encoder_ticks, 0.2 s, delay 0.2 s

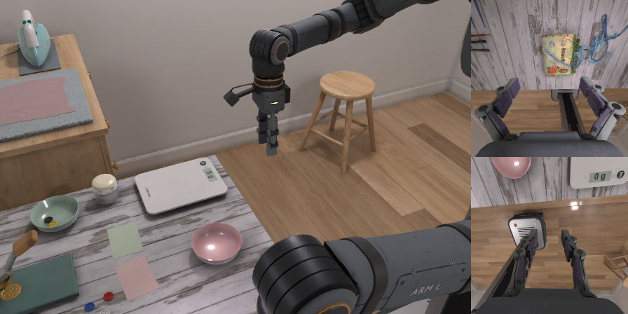R joints -13 55 117 56 -91 28, 376 -350 192, 2 6 -100, -11 -99 -7, 46. L joints 51 0 55 0 -106 0, 640 216 259, 0 0 -100, 0 -100 0, 106. Torso joints 830. Camera 772 394 782, -31 -74 -60, -92 40 -1
1903,2678,3378,2690,1016,2370,46,2627,2048,2677,2048,841,2049,106,830

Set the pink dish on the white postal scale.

2083,2408,3145,2532,1000,2338,33,2625,2048,2680,2048,840,2049,106,830
